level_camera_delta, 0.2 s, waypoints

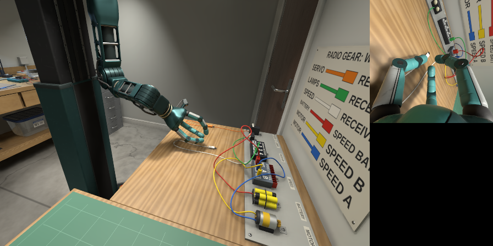R 78 304 548, 85 49 -17, 10 -46 -88, 20, tips 0 -19 153, 15 9 152, -16 9 153. Base. Camera 353, 2 42 91, 100 -5 0

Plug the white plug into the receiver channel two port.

R506513499502501500501t500500500i500500500m500500500 B500500499
